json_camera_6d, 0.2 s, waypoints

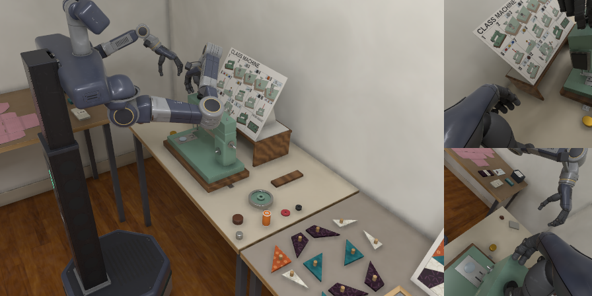R -122 -246 1805, 1 84 55, -65 -41 64, 43, tips 10 12 125, 24 71 125, 6 71 125, -10 41 66, -22 40 59. L -255 -368 2027, 2 88 47, -100 4 -2, 69, tips 15 -5 124, 21 -89 126, 4 -89 126, -13 -89 122, -27 -89 109. Base. Camera 1879, 1 -83 -56
{"right": {"position": [-0.122, -0.246, 1.805], "rotation": [-0.757, 0.364, -0.543, -0.653, -0.410, 0.636], "gripper": 0.043, "thumb": [0.010, 0.012, 0.125], "index": [0.024, 0.071, 0.125], "middle": [0.006, 0.071, 0.125], "ring": [-0.010, 0.041, 0.066], "little": [-0.022, 0.040, 0.059]}, "left": {"position": [-0.255, -0.368, 2.027], "rotation": [0.039, 0.465, -0.884, -0.999, 0.040, -0.023], "gripper": 0.069, "thumb": [0.015, -0.005, 0.124], "index": [0.021, -0.089, 0.126], "middle": [0.004, -0.089, 0.126], "ring": [-0.013, -0.089, 0.122], "little": [-0.027, -0.089, 0.109]}, "base": [0.000, 0.000, 0.000]}

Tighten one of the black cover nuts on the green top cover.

{"right": {"position": [-0.119, -0.248, 1.822], "rotation": [-0.727, 0.381, -0.571, -0.686, -0.411, 0.600], "gripper": 0.021, "thumb": [0.014, 0.036, 0.122], "index": [0.024, 0.071, 0.125], "middle": [0.006, 0.070, 0.125], "ring": [-0.010, 0.041, 0.066], "little": [-0.021, 0.040, 0.059]}, "left": {"position": [-0.255, -0.369, 2.029], "rotation": [0.039, 0.463, -0.885, -0.999, 0.040, -0.023], "gripper": 0.069, "thumb": [0.015, -0.005, 0.124], "index": [0.021, -0.089, 0.126], "middle": [0.004, -0.089, 0.126], "ring": [-0.013, -0.089, 0.122], "little": [-0.027, -0.088, 0.109]}, "base": [0.000, 0.000, 0.001]}
